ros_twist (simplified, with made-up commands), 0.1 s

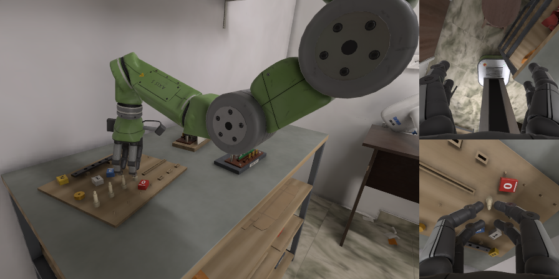R 478 -391 47, 10 2 -100, -24 97 0, 16, tips 18 -16 146, 18 16 147, -18 16 146, -18 -16 146. L 452 79 190, 0 0 -100, 0 -100 0, 126, tips 18 74 147, 18 -74 147, -18 -74 147, -18 74 147. Base. Camera 190 102 357, 13 -92 -37, -99 -16 6

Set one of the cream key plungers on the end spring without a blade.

right_twist: {linear: {x: 0.000, y: 0.000, z: 0.000}, angular: {x: 0.00, y: 0.00, z: 0.00}}
right_gripper: {position: 0.006}
right_thumb: {thumb_x: 0.000, thumb_y: 0.000, thumb_z: 0.000}
right_index: {index_x: 0.000, index_y: 0.000, index_z: 0.000}
right_middle: {middle_x: 0.000, middle_y: 0.000, middle_z: 0.000}
right_ring: {ring_x: 0.000, ring_y: 0.000, ring_z: 0.000}
left_twist: {linear: {x: 0.000, y: 0.000, z: 0.000}, angular: {x: 0.00, y: 0.00, z: 0.00}}
left_gripper: {position: 0.126}
left_thumb: {thumb_x: 0.000, thumb_y: 0.000, thumb_z: 0.000}
left_index: {index_x: 0.000, index_y: 0.000, index_z: 0.000}
left_middle: {middle_x: 0.000, middle_y: 0.000, middle_z: 0.000}
left_ring: {ring_x: 0.000, ring_y: 0.000, ring_z: 0.000}
cmd_vel: {linear: {x: 0.000, y: 0.000}, angular: {z: 0.00}}
